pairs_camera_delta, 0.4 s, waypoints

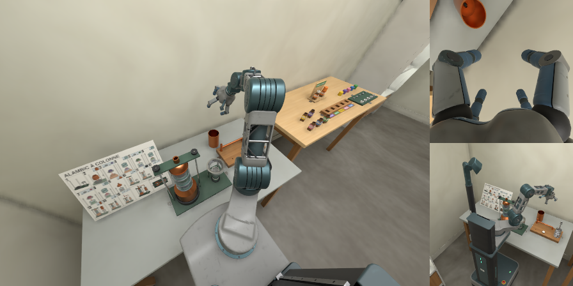R 23 -246 885, -35 13 93, -35 -94 0, 112, tips 0 -65 157, 66 0 158, 0 65 157, -65 0 157. Base. Camera 837, 0 -67 -75

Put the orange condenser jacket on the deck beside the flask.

position x=+28 y=+49 z=+30 rotation rx=-6.2 ry=+1.4 rz=-19.6 grip=+1 thumb thumb_x=+0 thumb_y=+0 thumb_z=+0 index index_x=+0 index_y=+0 index_z=+0 middle middle_x=+0 middle_y=+0 middle_z=+0 ring ring_x=+0 ring_y=+0 ring_z=+0 | base forward=+0 left=+0 turn_left=+0.0
